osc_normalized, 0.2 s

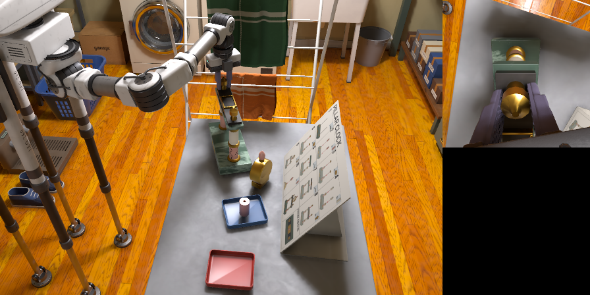R 691 248 234, 0 0 -100, 76 65 0, 27. Camera 1057 -924 1005, -23 72 -66, 96 29 -2

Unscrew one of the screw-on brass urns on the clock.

[-0.002, 0.003, 0.001, 0.006, -0.001, 0.641, 1.00]
